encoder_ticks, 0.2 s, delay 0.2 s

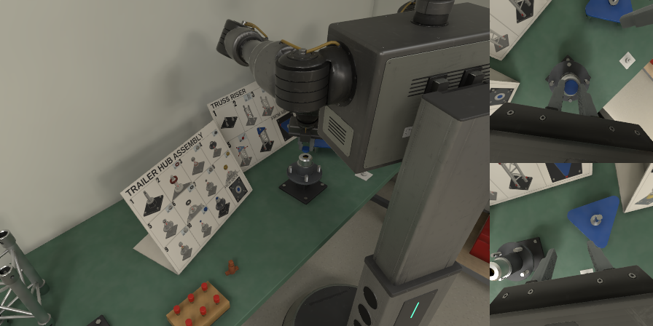R joints 85 16 -115 119 -63 -36 -16, 438 -90 172, 30 15 -94, 43 -91 -1, 59. L joints 87 6 -119 135 -71 -39 2, 348 80 189, 24 -16 -96, -55 -83 0, 25. Torso joints 894. Base. Camera -504 556 885, 75 -22 -62, -32 -95 -4
3011,2226,736,3406,1334,1635,1864,59,3036,2122,693,3579,1242,1599,2066,25,894,0,0,2048

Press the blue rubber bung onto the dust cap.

3012,2226,736,3409,1333,1634,1866,59,3049,2092,651,3575,1277,1585,2084,15,894,0,0,2048
